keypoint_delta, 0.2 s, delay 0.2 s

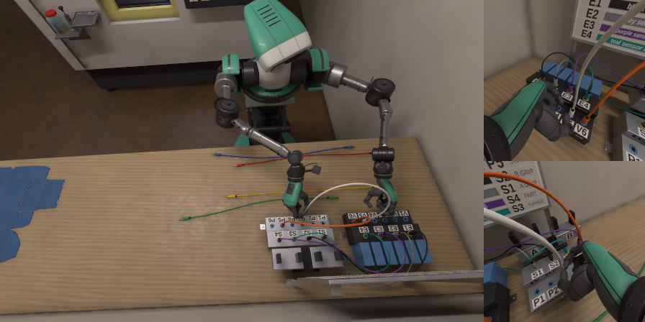R 200 884 210, 52 71 -48, -68 0 -73, 0, tips 18 37 107, 20 53 108, 7 46 63, -10 43 55, -22 42 51. L 462 901 222, -48 72 -51, -72 0 69, 11, tips 17 -28 106, 17 -66 108, 6 -43 74, -10 -40 66, -21 -39 59. Base. Camera 1003, -4 89 45, 100 5 0

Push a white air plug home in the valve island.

R501510473502499502496500496t501512493i501489493m500500499r500500500l500500500 L495481544497511527491512522t500500500i501500500m500500500r500500500l500500500 B500500500
